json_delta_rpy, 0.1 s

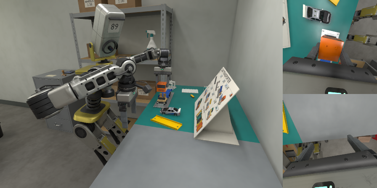R 302 -354 968, 0 0 -100, 0 -100 0, 110. L 379 130 948, -2 -17 -99, -99 12 0, 60. Base. Camera 495 -899 1294, -23 90 -37, 97 23 -4

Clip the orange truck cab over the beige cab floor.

{"left": {"position": {"x": 0.1, "y": 0.7, "z": -6.1}, "grip": 0.45}}
